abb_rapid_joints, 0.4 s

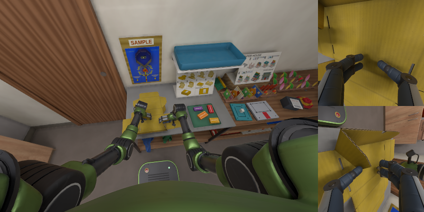R joints -4 4 85 9 -89 -88, 483 -75 861, -1 75 -66, -2 66 75, 39, tips 0 -28 145, 12 27 146, -12 27 146. L joints -17 19 61 -16 -85 -69, 553 56 806, 3 -40 -92, -2 92 -40, 32, tips 0 23 143, 12 -25 147, -12 -25 147. Torso joints 733. Base. Head -6 57. Camera 97 -9 1726, 54 -5 -84, -10 -99 0
T_ROB_R: MoveAbsJ [-3.6,4.2,85.0,8.6,-88.7,-87.7], vmax, fine, tool0;
T_ROB_R: g_MoveTo 38.8;
T_ROB_R: Set_thumb [0.0,-28.4,145.1];
T_ROB_R: Set_index [11.5,27.5,146.4];
T_ROB_R: Set_middle [-11.5,27.5,146.4];
T_ROB_L: MoveAbsJ [-16.7,19.2,61.0,-16.1,-85.0,-69.4], vmax, fine, tool0;
T_ROB_L: g_MoveTo 31.5;
T_ROB_L: Set_thumb [0.0,23.2,143.5];
T_ROB_L: Set_index [11.5,-25.5,146.8];
T_ROB_L: Set_middle [-11.5,-25.5,146.8];
Set_torso [733.0];
Set_base [0.0,0.0,0.0];
Set_head [-5.8,57.3];

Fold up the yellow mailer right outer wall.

T_ROB_R: MoveAbsJ [5.8,8.9,81.5,-0.2,-90.4,-97.0], vmax, fine, tool0;
T_ROB_R: g_MoveTo 31.6;
T_ROB_R: Set_thumb [0.0,-27.3,145.3];
T_ROB_R: Set_index [11.5,25.9,146.5];
T_ROB_R: Set_middle [-11.5,25.9,146.5];
T_ROB_L: MoveAbsJ [-16.2,19.4,57.9,-15.3,-82.4,-69.4], vmax, fine, tool0;
T_ROB_L: g_MoveTo 65.8;
T_ROB_L: Set_thumb [0.0,56.7,146.5];
T_ROB_L: Set_index [11.5,-25.5,146.6];
T_ROB_L: Set_middle [-11.5,-25.5,146.6];
Set_torso [731.6];
Set_base [-0.1,0.0,0.0];
Set_head [-5.6,57.3];
